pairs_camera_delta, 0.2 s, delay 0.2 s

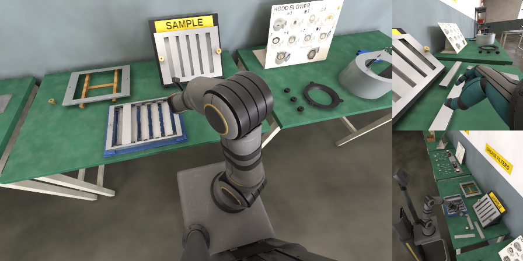R 8 -188 702, -16 -32 93, 98 -18 10, 24, tips 13 14 105, 13 64 105, 6 37 62. Base. Camera 602, 0 -50 -87

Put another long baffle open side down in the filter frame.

position x=+0 y=+0 z=+0 rotation rx=+0.0 ry=+0.1 rz=+0.0 grip=+1 thumb thumb_x=+0 thumb_y=+0 thumb_z=+0 index index_x=+0 index_y=+0 index_z=+0 middle middle_x=+0 middle_y=+0 middle_z=+0 | base forward=+6 left=-27 turn_left=+0.1
